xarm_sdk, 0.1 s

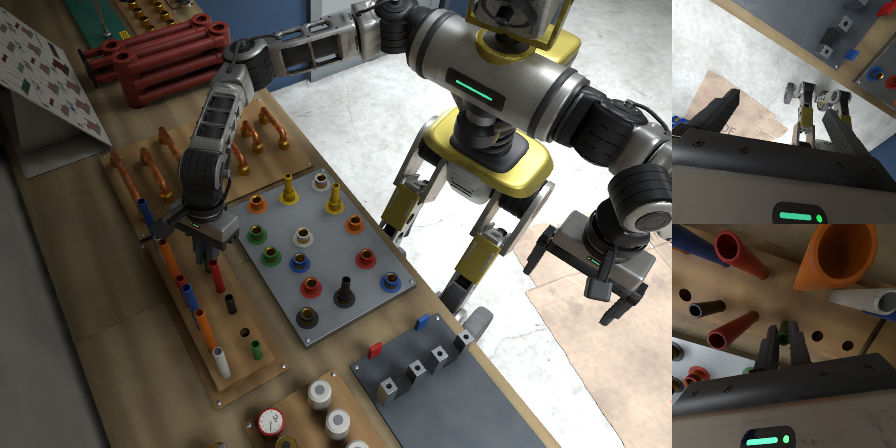R 583 -213 867, 20 5 -98, 24 -97 0, 14. L 320 310 1043, 0 0 -100, 0 -100 0, 110. Base. Camera 827 283 1682, -46 -37 -81, -66 75 4
right.set_servo_cartesian([582.6, -212.9, 867.2, -179.9, -12.1, 13.6])
right.set_gripper_position(110)
left.set_servo_cartesian([320.1, 309.9, 1043.2, -180.0, 0.0, 0.0])
left.set_gripper_position(850)
base.move(0.0, 0.0, 0.0)

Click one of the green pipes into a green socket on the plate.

right.set_servo_cartesian([580.3, -213.5, 898.1, -179.8, -12.1, 13.6])
right.set_gripper_position(1)
left.set_servo_cartesian([320.0, 310.0, 1043.3, -180.0, 0.0, 0.0])
